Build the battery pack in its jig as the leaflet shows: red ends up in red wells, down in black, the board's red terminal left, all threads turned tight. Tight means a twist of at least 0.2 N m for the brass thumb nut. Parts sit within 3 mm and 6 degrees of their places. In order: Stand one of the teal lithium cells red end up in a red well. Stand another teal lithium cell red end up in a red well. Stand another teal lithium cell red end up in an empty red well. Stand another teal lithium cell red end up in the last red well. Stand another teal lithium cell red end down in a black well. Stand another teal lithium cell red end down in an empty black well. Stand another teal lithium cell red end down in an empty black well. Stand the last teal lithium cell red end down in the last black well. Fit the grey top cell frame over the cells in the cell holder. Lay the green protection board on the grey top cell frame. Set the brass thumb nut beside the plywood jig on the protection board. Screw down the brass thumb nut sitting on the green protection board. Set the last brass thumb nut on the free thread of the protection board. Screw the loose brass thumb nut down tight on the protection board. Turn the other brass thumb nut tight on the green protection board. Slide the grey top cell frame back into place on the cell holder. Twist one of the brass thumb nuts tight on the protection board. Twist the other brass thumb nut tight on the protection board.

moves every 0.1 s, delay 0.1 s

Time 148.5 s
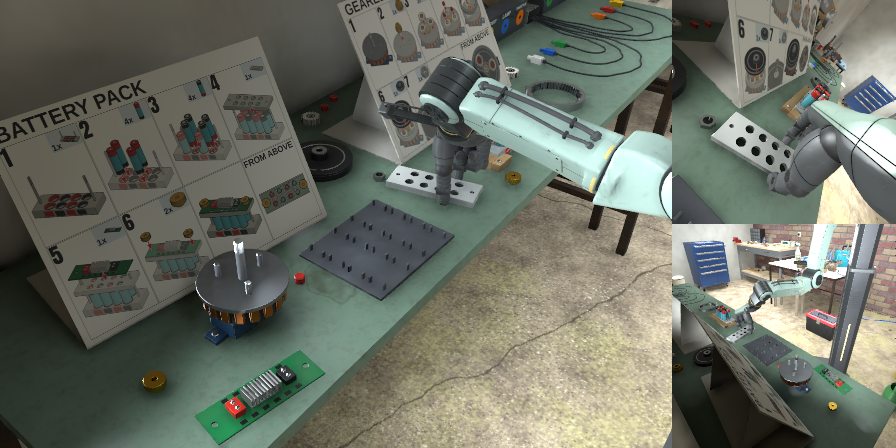C536 R548650489500600501545499589033t519519649i520591650m508552581r487549573e604595404

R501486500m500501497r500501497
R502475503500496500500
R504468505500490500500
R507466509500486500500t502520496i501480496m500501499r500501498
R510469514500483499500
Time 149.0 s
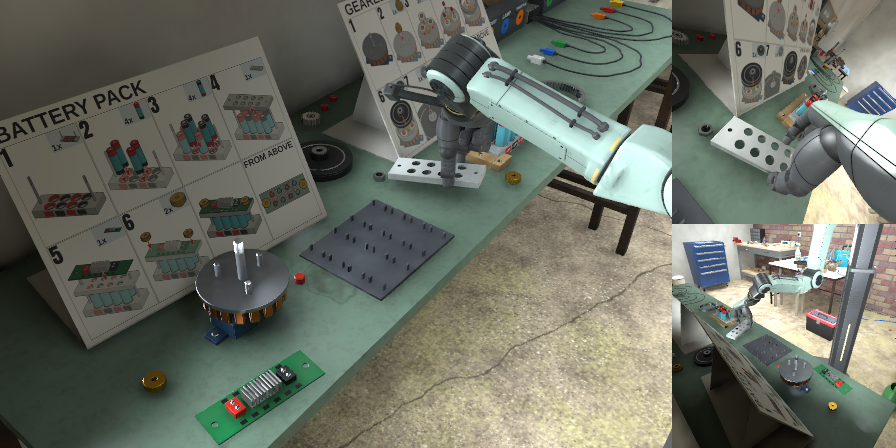C536 R549641490500600501538499592033t519520649i520591650m508553577r487550569e606595404

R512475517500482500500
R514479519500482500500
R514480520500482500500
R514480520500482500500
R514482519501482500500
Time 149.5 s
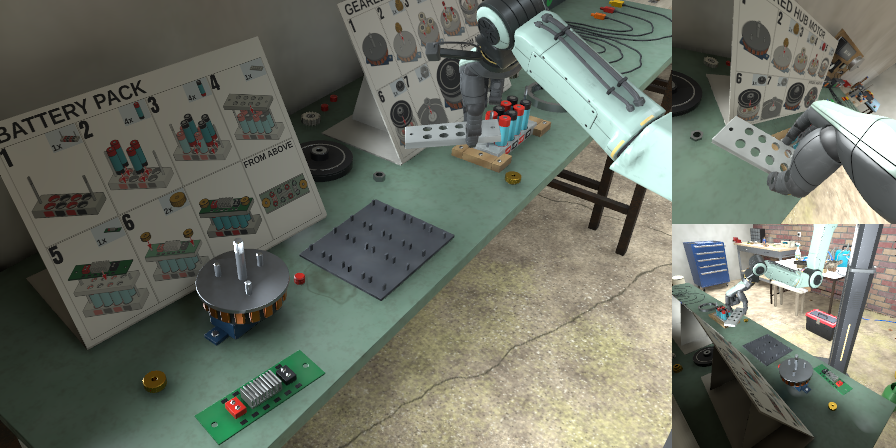C536 R556627500500600500505500600034t519520648i519591650m508554576r487551567e610596405

R514483519501482500500
R515485520500482500500
R515487522500482500500
R516490523500482500500
R517492523500482500500
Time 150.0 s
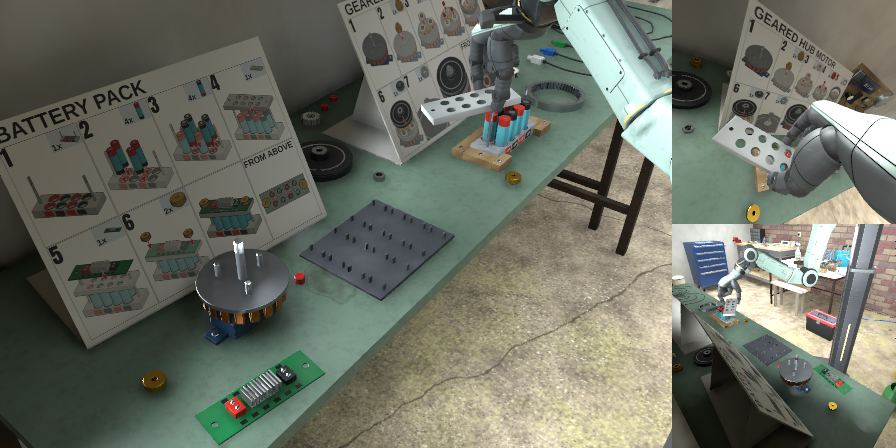C536 R564618511500600501470500595034t519520648i519591650m508554576r487551567e611594412

R517494524501482500500
R518495525501482500500
R519499525500482500500
R519504525500482500500
R516511522500484500500
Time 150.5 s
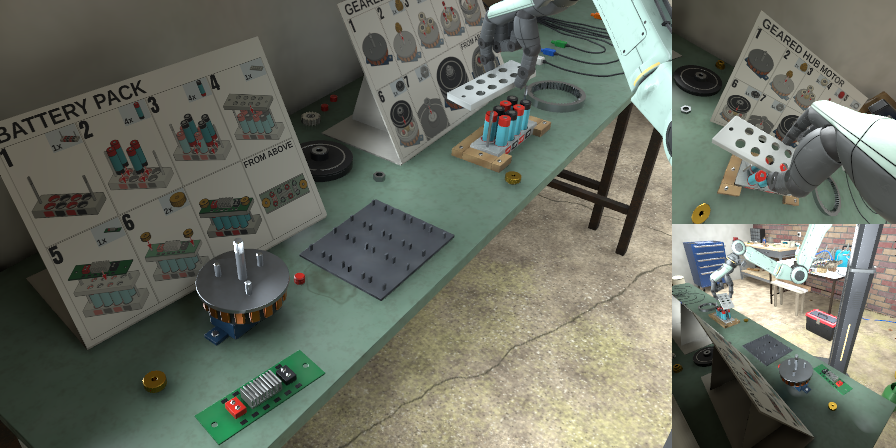C536 R573615525500600501439499579034t519520648i519591650m508554576r487551567e613591426

R511518516500486500500
R507521509500490500500
R503520503
R501514500501499500500
R500506499
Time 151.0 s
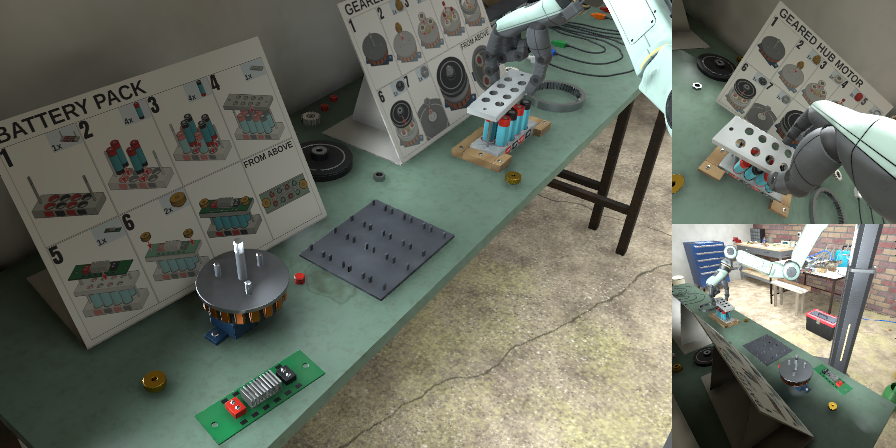C536 R579624533500600500423500564034t519520648i519591650m508554576r487551567e616587434

hold
hold
hold
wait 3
R500500500499500500500
R500500501498500501500t500520497r500501500
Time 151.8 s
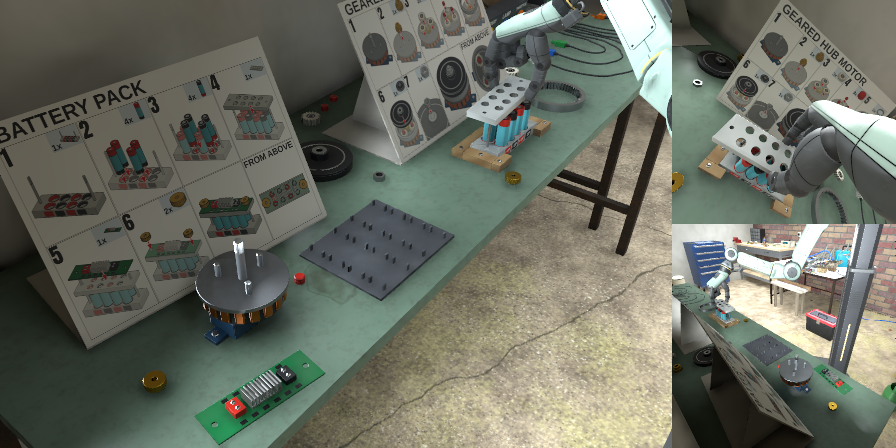C536 R579626532500600501423499563034t519520648i519591650m508554576r487551567e616588433

hold
R501501501499500501500
R501501501498500501500
R501500501498500501500
R501500501499500501500
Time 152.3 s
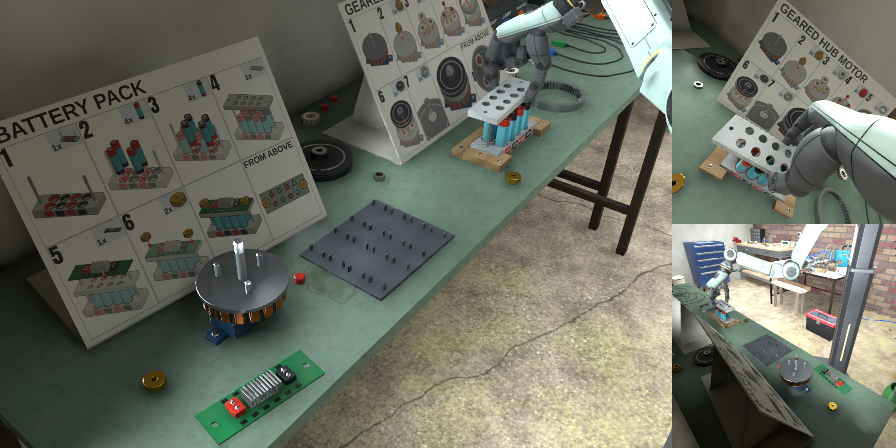C536 R579626533498600498423500563034t518520648i519591650m508554576r487552567e616587435

R500500500499500501500
R500500500498500502500
R501500501
R501502501499500501500
R501504500
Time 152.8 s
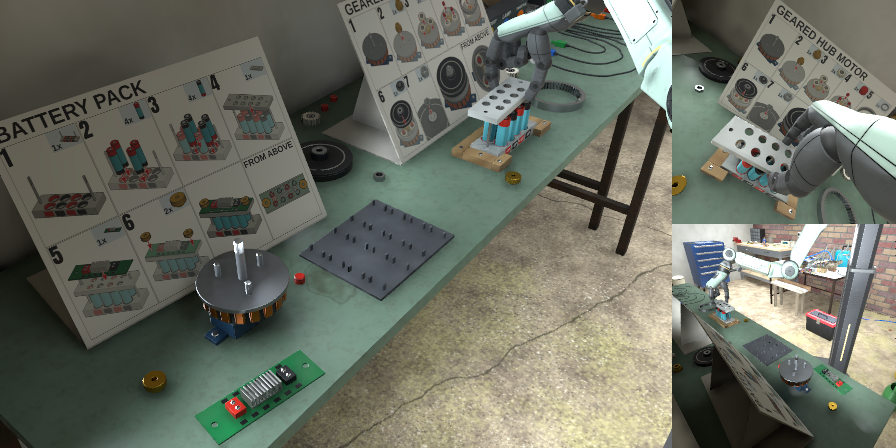C536 R579626533495600495422499563034t518520648i519591650m508554576r487552567e617586437

R500505500
R500505500
R500505499
R500506500
R500506500
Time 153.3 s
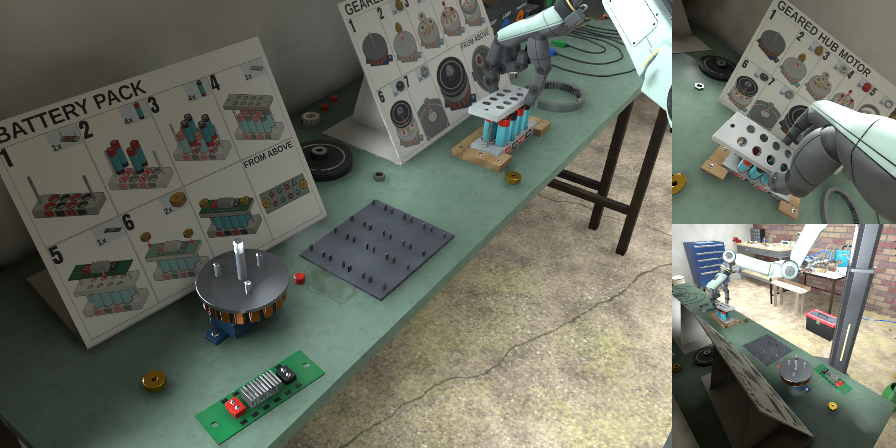C536 R579629533495600495422500563034t518520648i519591650m508554576r487552567e617586436

R500505500
R500506499
R500500500
hold
Rt502521497i503481497
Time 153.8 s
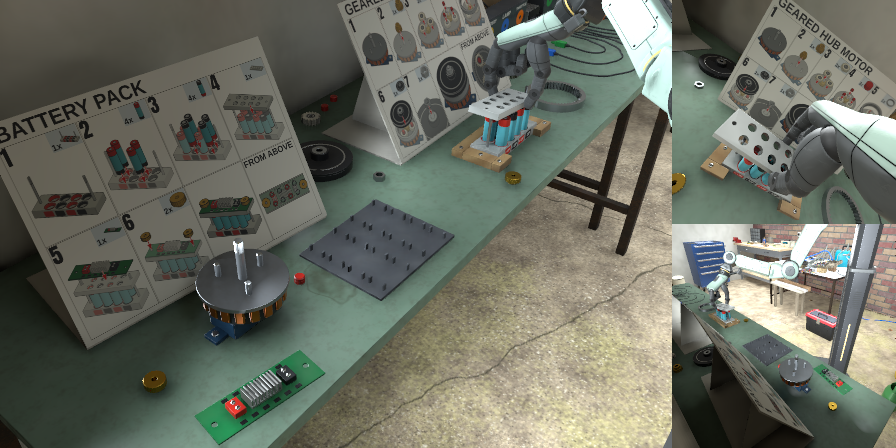C536 R579630533495600495423499563034t518520648i519591650m508554576r487552567e617586436

hold
hold
hold
R499500500500501500500
R499499500
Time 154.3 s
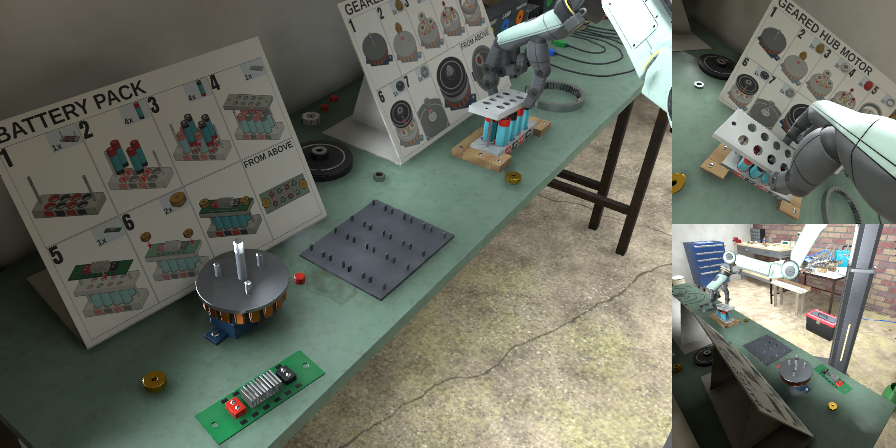C536 R579630533495600495423499563033t518520649i519591650m508554576r487552567e617586436

R500499500500501500500
R500498500
R500498500500501500500
hold
Rt503520497
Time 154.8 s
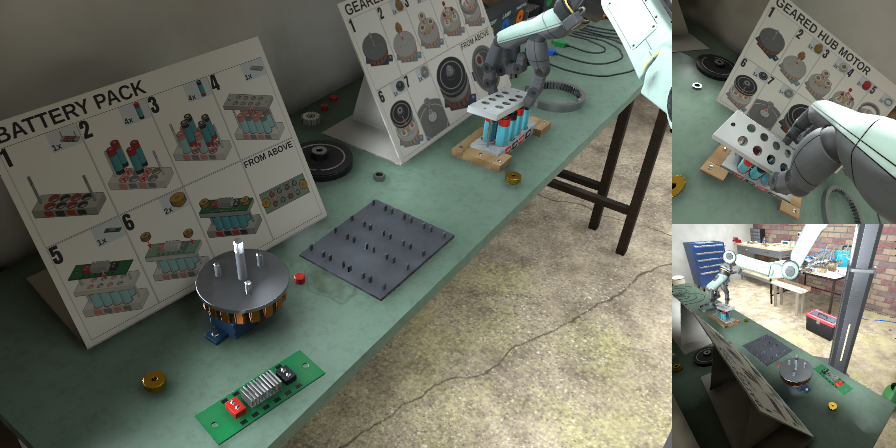C536 R579630533495600495424499565033t518520649i520591650m508554576r487552567e617586436

hold
R500500500
hold
hold
R500500500500499500500
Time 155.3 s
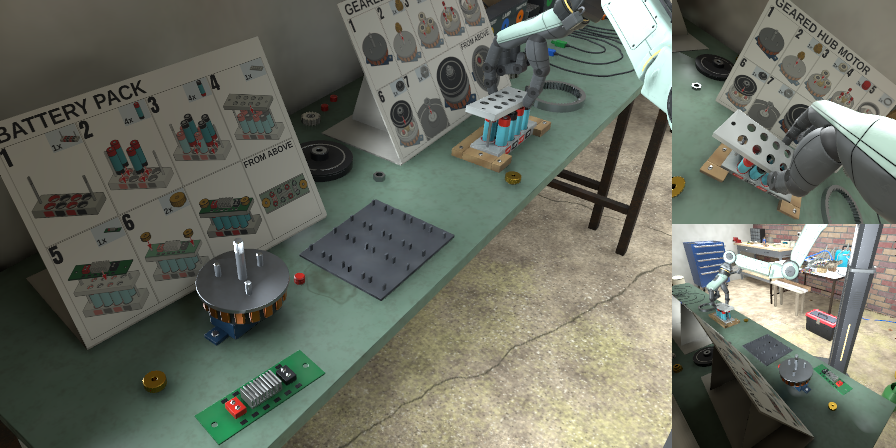C536 R579630533495600495424499565033t520520649i519591650m508554576r487552567e617586436

hold
R501500499500499500500
R501500499500498500500
R501500499
R501499500500499500500
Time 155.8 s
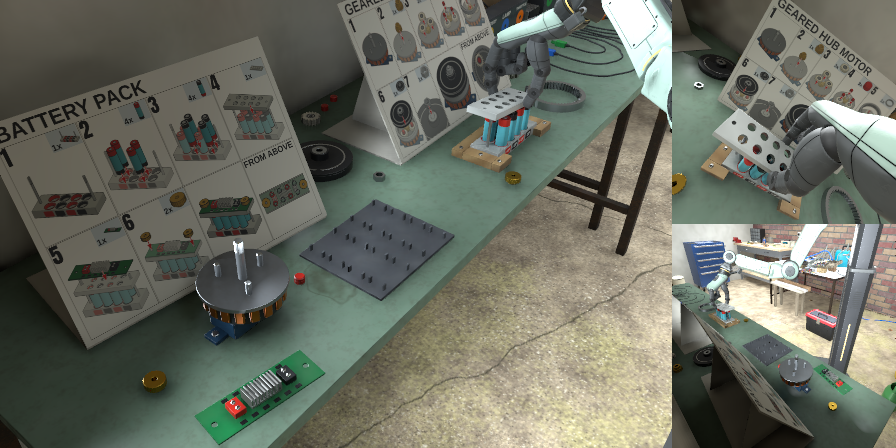C536 R579630533495600495422499563033t520520649i519591650m508554576r487552567e617586436

hold
R500500500
hold
hold
hold
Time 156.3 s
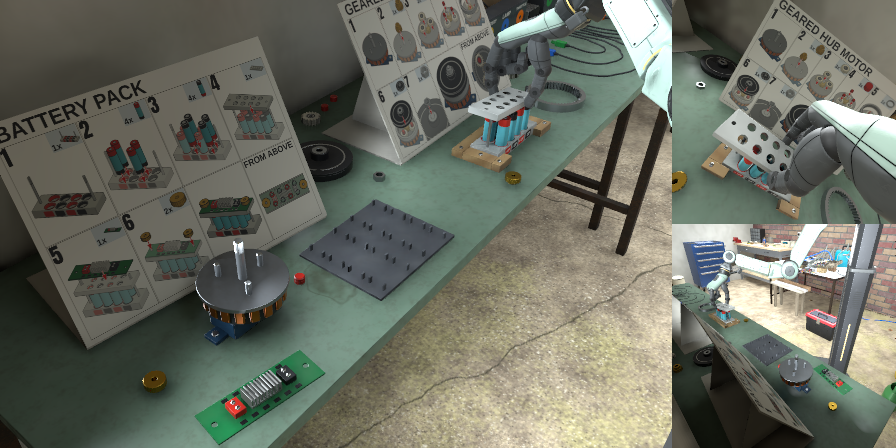C536 R579630533495600495422499562033t520520649i519591650m508554576r487552567e617586436

R500496500
R500492500
R500491500
R500493500
R500496500
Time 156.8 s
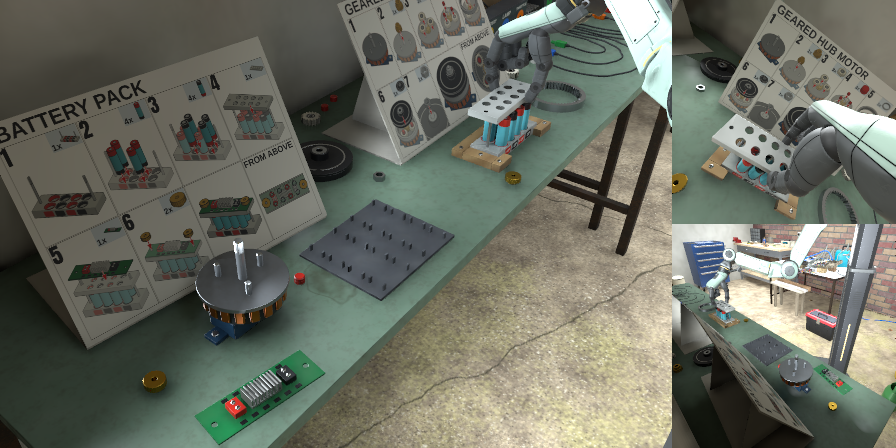C536 R579627533495600495422499562033t520520649i519591650m508554576r487552567e617586437

hold
hold
hold
hold
hold
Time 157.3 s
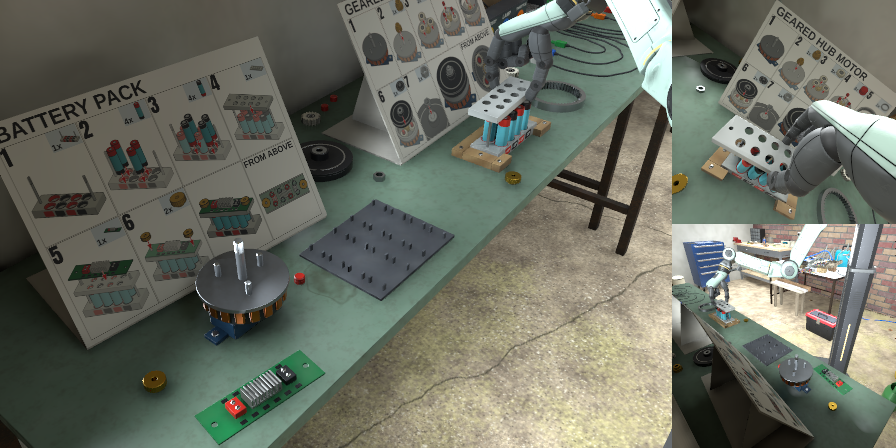C536 R579626533495600495422499562033t520520649i519591650m508554576r487552567e617586437

hold
hold
R500500500499500500500t500520496
R500501500498500501500
R500501501498501501500
R501501501499501501500
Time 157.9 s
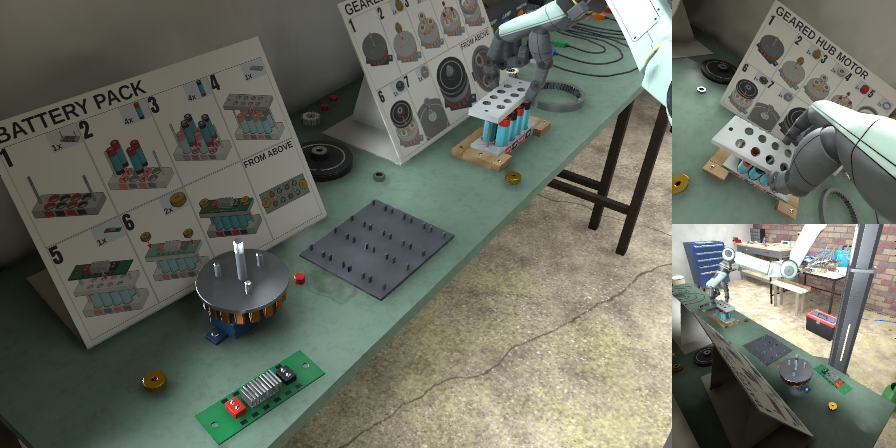C536 R579627533494600493422500563033t519520648i519591650m508554576r487552567e617586438

R501501500499501501500
R500502500
R500504500
R500505500
R500505500
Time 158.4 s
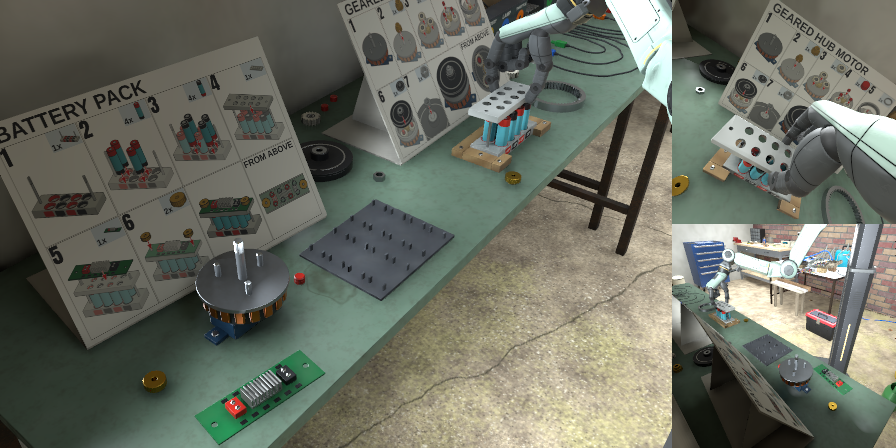C536 R580628533493599491423500564033t519520648i519591650m508554576r487552567e617585438

R500505500
R500505500
R500505500
R500505500
R500507499
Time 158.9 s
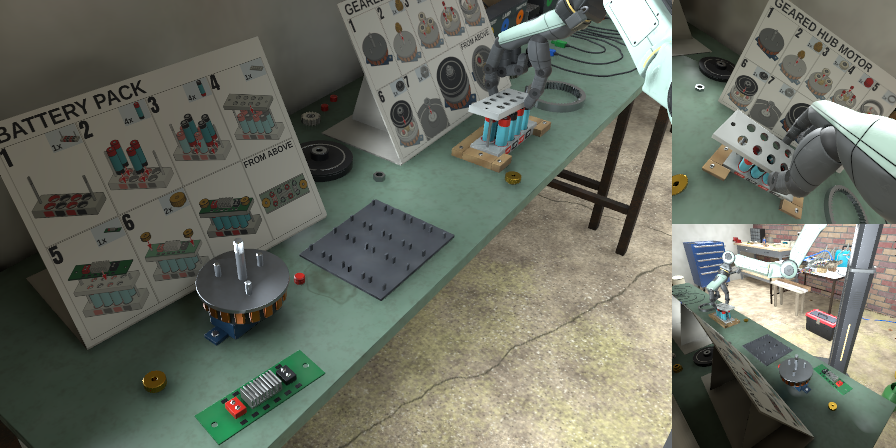C536 R580630533493599492423500564033t519520648i519591650m508554576r487552567e617585438

R500500500
hold
hold
hold
hold
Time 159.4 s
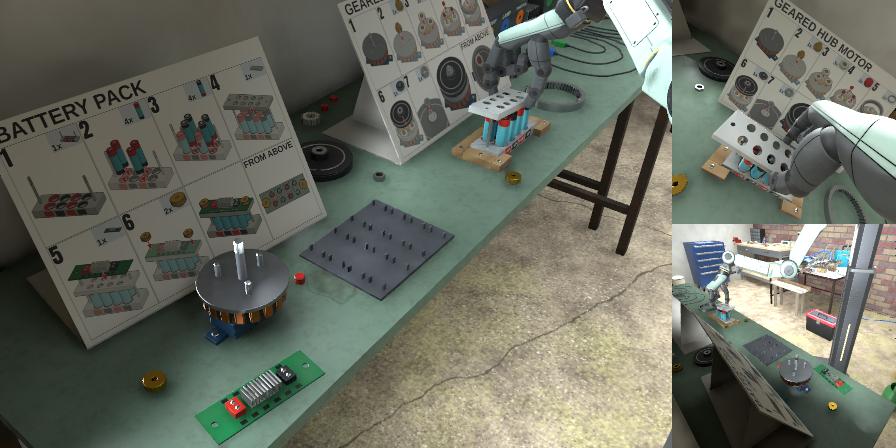C536 R580630533493599492423500564033t518520648i519591650m508554576r487552567e617585438

hold
R500500500t502520497
R500499500500501500500
R499499500
R499499500500501500500
R500499500500501500500
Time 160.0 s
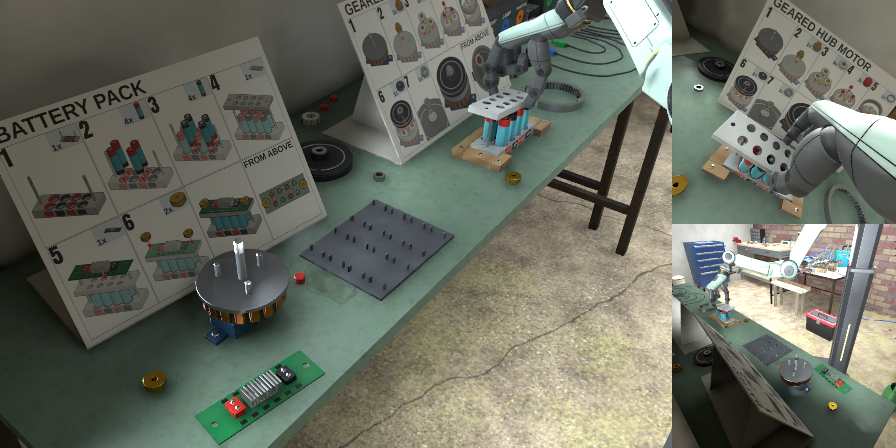C536 R579630533493599492423500564033t519520648i519591650m508554576r487552567e617586438

R500499500
hold
hold
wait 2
R501500499500499500500
R501500499500498500500
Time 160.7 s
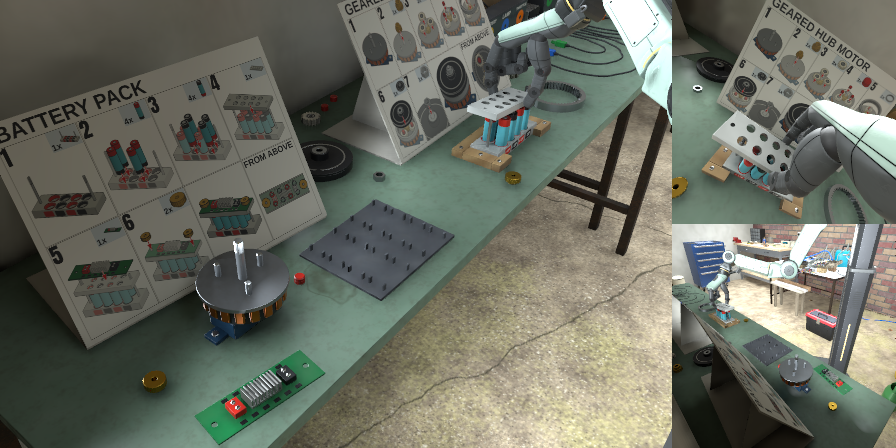C536 R579630533493599492424500565033t519520648i519591650m508554576r487552567e617586437

R501500500500498500500
hold
R500500499500499500500
hold
hold
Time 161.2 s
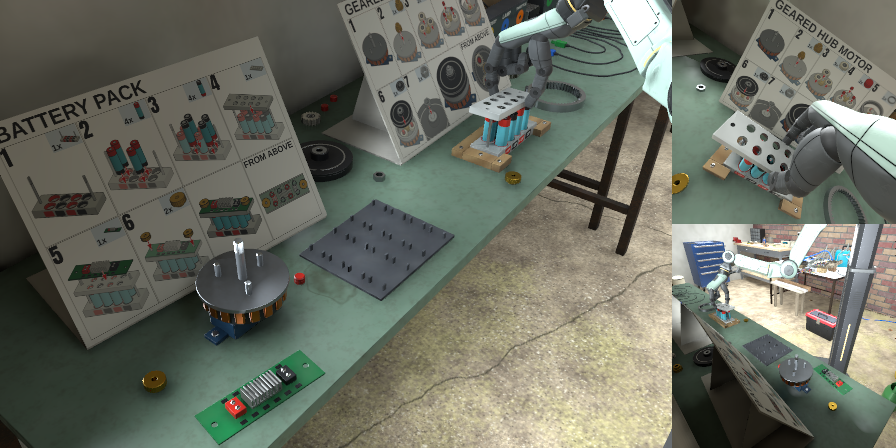C536 R580630533493599492422500563033t519520648i519591650m508554576r487552567e617585438

hold
Rt503520497i502480496
hold
hold
R500495500
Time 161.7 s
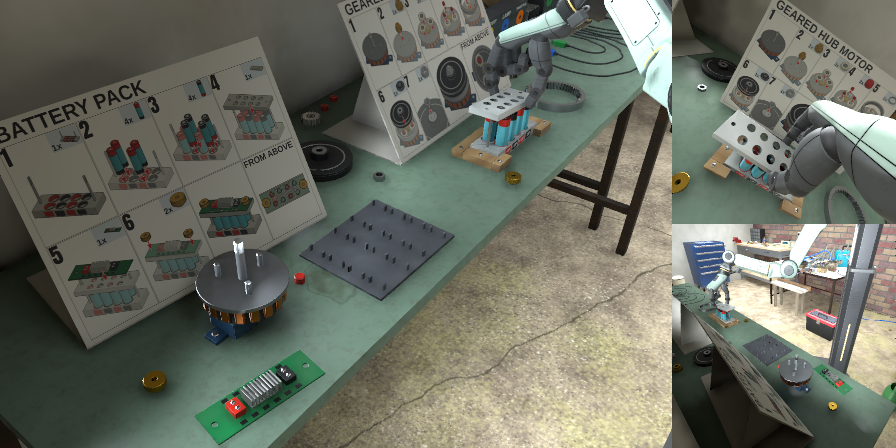C536 R580630533493599492422500563034t520520648i519591650m508554576r487552567e617585438

R500492500
R501491500
R500492500
R500495500
hold
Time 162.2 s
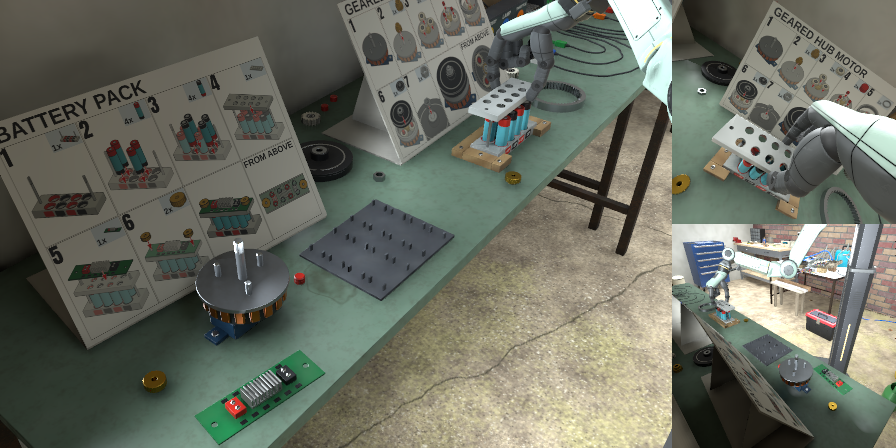C536 R580626533493599492422500563034t520520649i519591650m508554576r487552567e617585438

hold
hold
hold
hold
Rt500521497
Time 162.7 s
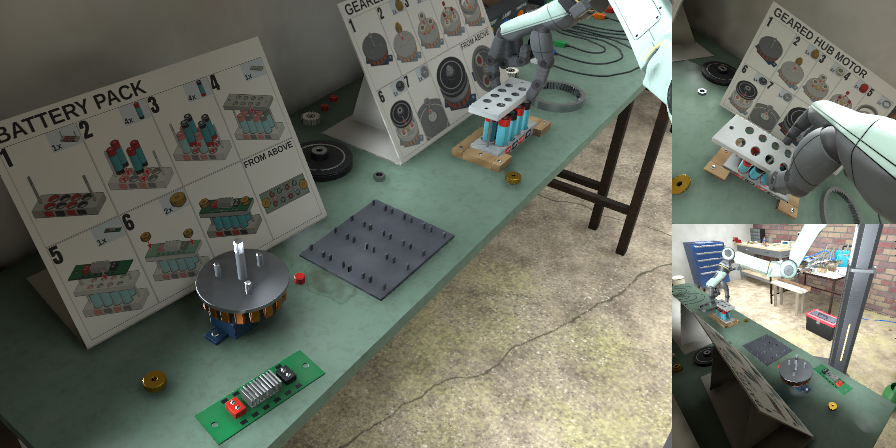C536 R580626533493599492422500563034t520520649i519591650m508554576r487552567e617585438

hold
hold
R500501501
R499503501
R499504501
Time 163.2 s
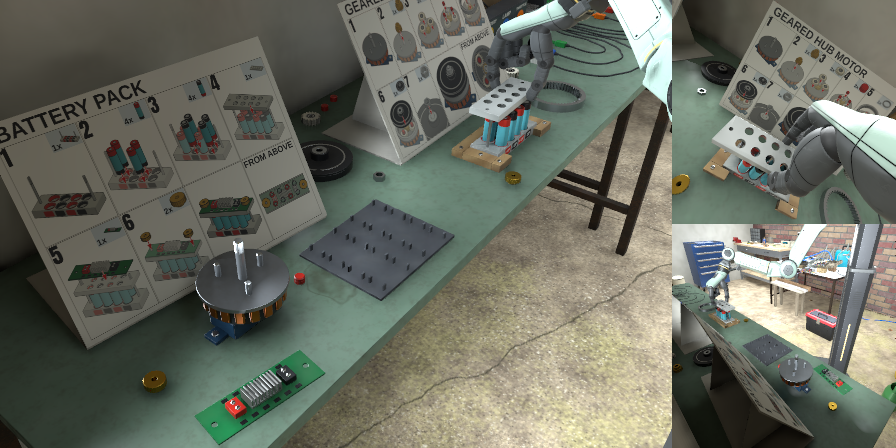C536 R580626533493599492422500563034t519520649i519591650m508554576r487552567e617585438

R500505500
R500505500
R500505500
R500505500
R500506500
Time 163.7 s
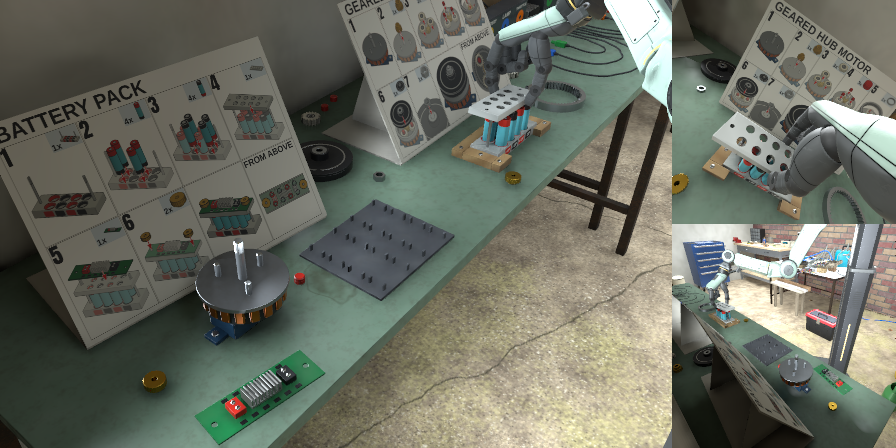C536 R580629533493599492422500563034t519520649i519591650m508554576r487552567e617585438

R500506500
R500505500
R500500500
hold
hold
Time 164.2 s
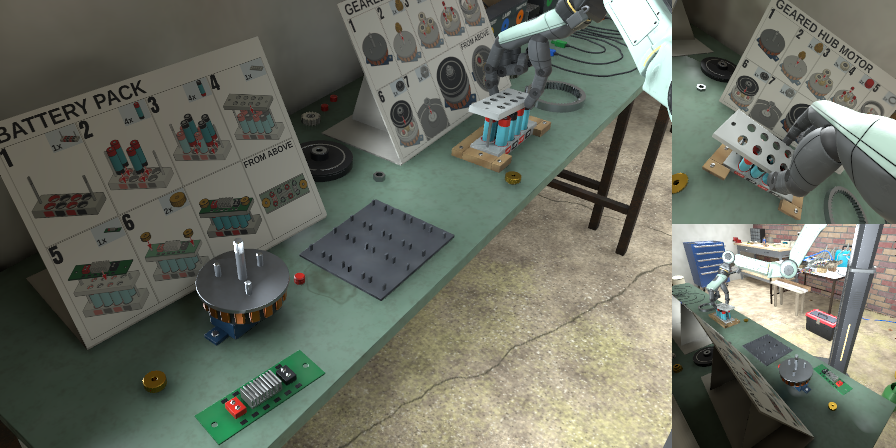C536 R580630533493599492422500563034t519520649i519591650m508554576r487552567e617585438

hold
hold
hold
R500500500
R499499500500501500500
hold
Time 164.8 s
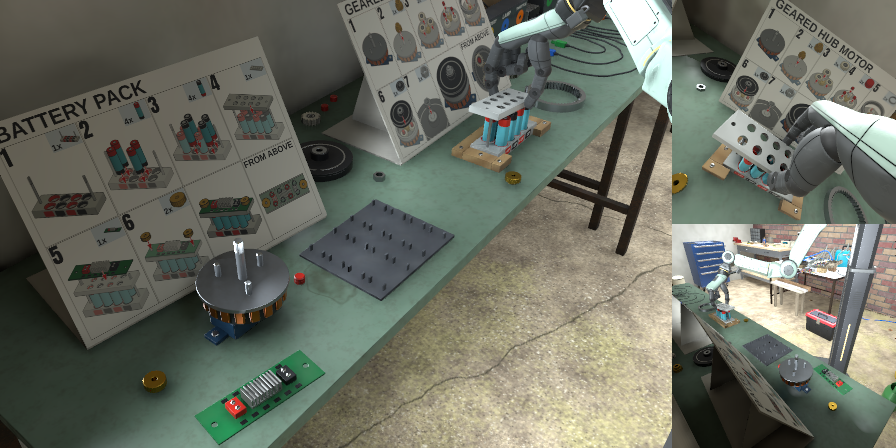C536 R580630533493599491422500563034t519520649i519591650m508554576r487552567e617585438

R500498500500501500500
hold
hold
hold
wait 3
R500500500500499500500
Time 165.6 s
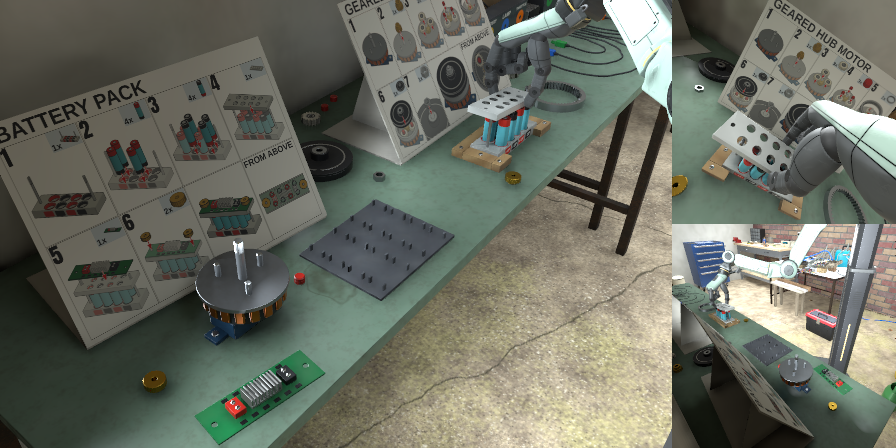C536 R579630533493599492423500564034t519520649i519591650m508554576r487552567e617585438

R500500499500498500500
R501500499
R501500499500499500500
R501499500500498501500
R500499500
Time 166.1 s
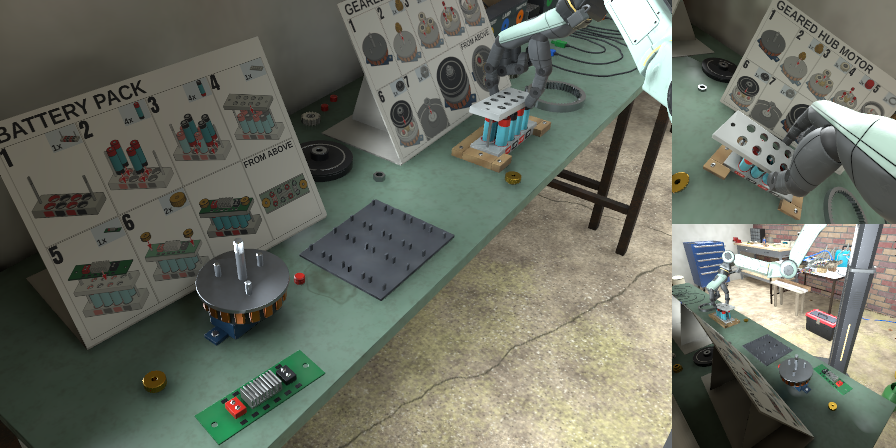C536 R580630533493599491421500562034t519520649i519591650m508554576r487552567e617585438

R500500500500500500500
hold
hold
hold
R500496500
R500492500
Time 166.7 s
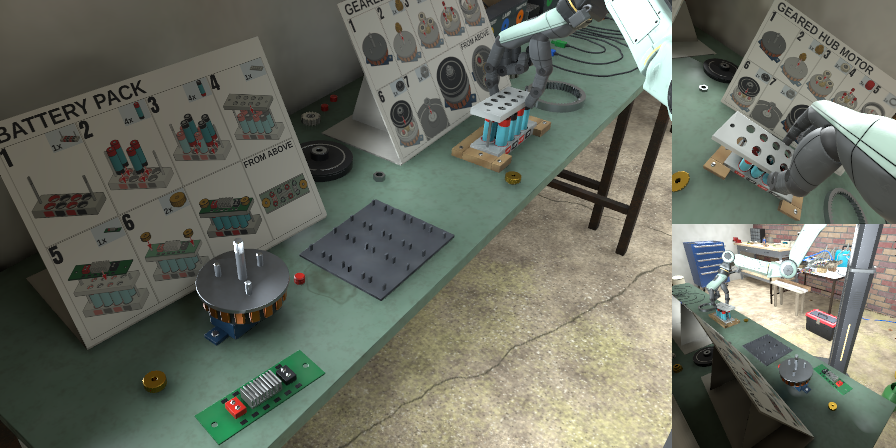C536 R580630533493599491421500561034t519520649i519591650m508554576r487552567e617585438

R500491500
R500492500
R500495500
hold
hold
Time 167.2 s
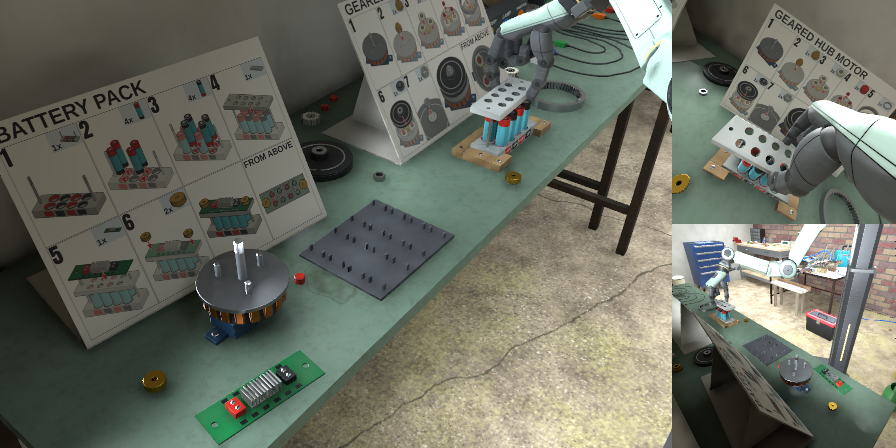C536 R580626533493599492421499561034t519520649i519591650m508554576r487552567e617585439

hold
hold
hold
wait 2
R500501500500501500500
R499501500500502500500
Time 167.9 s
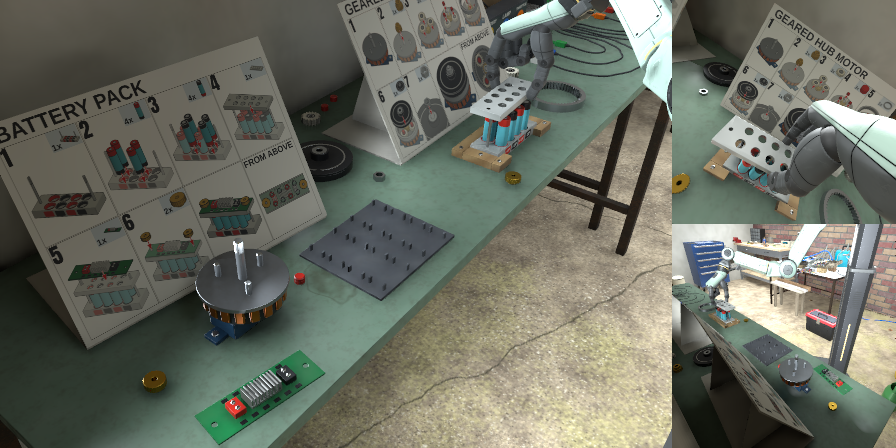C536 R580626533493599491421500561034t519520649i519591650m508554576r487552567e617585439

R499501500499502500500
R500501500
R500502500500501500500
R500503500
R500504500500501500500
